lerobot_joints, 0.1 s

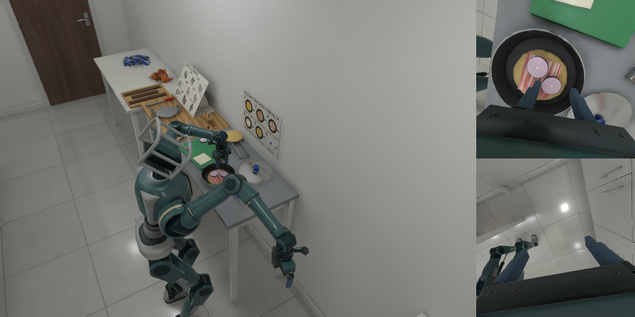R joints 133 8 116 85 41 69 107, 374 -563 182, 0 0 -100, 0 -100 0, 110. L joints 85 61 -83 110 -91 94 -23, 429 278 84, 0 1 -100, 95 31 0, 57. Torso joints 406. Base. Camera -101 -1208 1439, 30 71 -64, 92 -39 1
{"right_j1.pos": 132.9, "right_j2.pos": 8.4, "right_j3.pos": 116.2, "right_j4.pos": 84.9, "right_j5.pos": 41.0, "right_j6.pos": 69.4, "right_j7.pos": 106.6, "right_grip.pos": 100, "left_j1.pos": 85.5, "left_j2.pos": 60.7, "left_j3.pos": -82.5, "left_j4.pos": 110.0, "left_j5.pos": -91.0, "left_j6.pos": 94.4, "left_j7.pos": -23.2, "left_grip.pos": 51, "t1.pos": 406.4, "forward.pos": 0.0, "left.pos": 0.0, "turn_left.pos": 0.0}

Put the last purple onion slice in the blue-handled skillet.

{"right_j1.pos": 132.9, "right_j2.pos": 8.4, "right_j3.pos": 116.2, "right_j4.pos": 84.9, "right_j5.pos": 41.0, "right_j6.pos": 69.4, "right_j7.pos": 106.6, "right_grip.pos": 100, "left_j1.pos": 85.1, "left_j2.pos": 66.8, "left_j3.pos": -81.6, "left_j4.pos": 107.6, "left_j5.pos": -90.8, "left_j6.pos": 94.7, "left_j7.pos": -31.6, "left_grip.pos": 51, "t1.pos": 406.3, "forward.pos": 0.0, "left.pos": 0.0, "turn_left.pos": 0.0}
